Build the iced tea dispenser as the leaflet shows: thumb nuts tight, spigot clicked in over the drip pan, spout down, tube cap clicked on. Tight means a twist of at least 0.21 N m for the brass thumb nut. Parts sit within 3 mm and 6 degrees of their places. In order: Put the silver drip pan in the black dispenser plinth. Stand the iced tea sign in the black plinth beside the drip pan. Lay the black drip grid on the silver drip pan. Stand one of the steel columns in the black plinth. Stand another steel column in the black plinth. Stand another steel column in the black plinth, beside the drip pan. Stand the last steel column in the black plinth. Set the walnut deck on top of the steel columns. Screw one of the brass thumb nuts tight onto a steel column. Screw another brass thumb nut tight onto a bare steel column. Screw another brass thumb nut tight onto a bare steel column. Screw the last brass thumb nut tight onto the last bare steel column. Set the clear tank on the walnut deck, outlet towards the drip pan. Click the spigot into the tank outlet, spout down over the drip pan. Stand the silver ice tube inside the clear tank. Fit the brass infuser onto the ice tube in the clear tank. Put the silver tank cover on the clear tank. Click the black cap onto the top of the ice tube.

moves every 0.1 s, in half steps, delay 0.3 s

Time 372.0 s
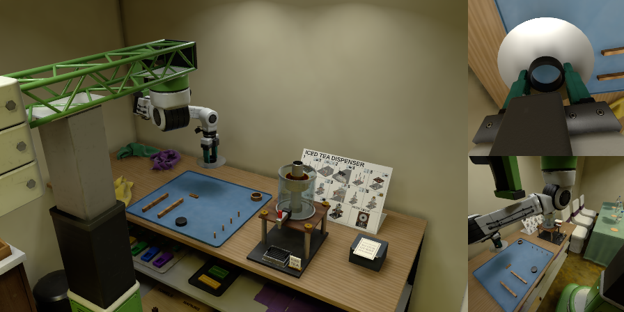C525 R468729717500600500447500415056e399643681

R565416449e536490517
R563418449e542492517
R563418449e546490518
R564418451e554492519
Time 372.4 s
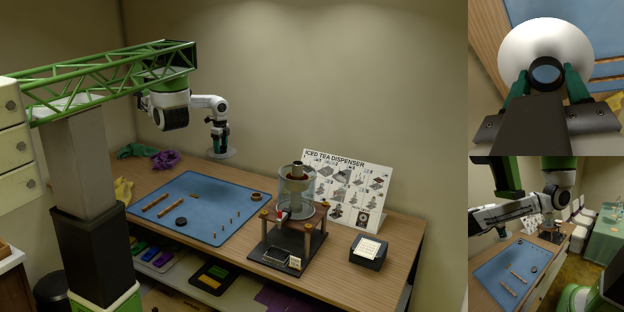C525 R482711707500600500447500415056e404639684

R565420449e562494518
R565424444e566482518
R566430436e570472517
R565440427e573466515
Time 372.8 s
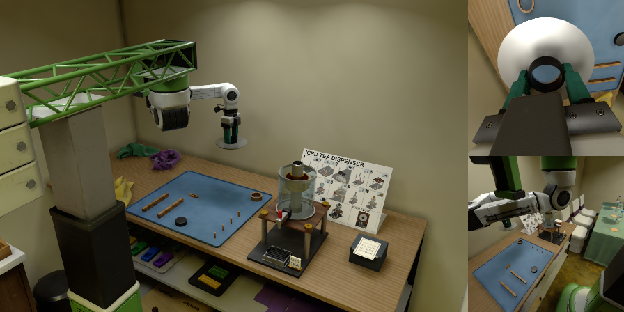C525 R497692696500600500447500415056e416637688

R566448423
R565460415
R565468409
R562480405e587484499
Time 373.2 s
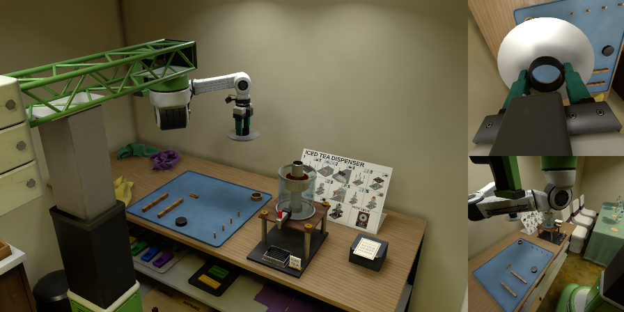C525 R509680684500600500447500415056e427632691

R560488405e592486493
R558496402e596490488
R559498400498500500500e599496482
R559496400e600494476
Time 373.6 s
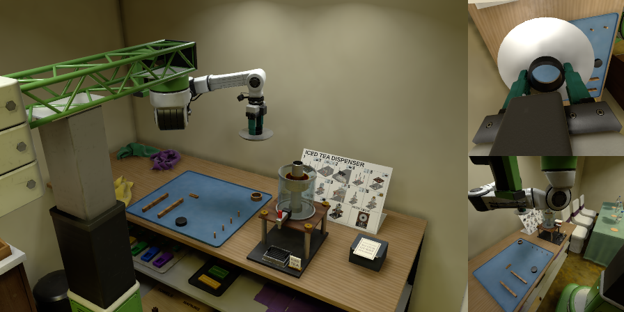C525 R522673666500600500447500415056e445628692

R557498400e598496470
R557500400e597494464
R557500400
R557498400
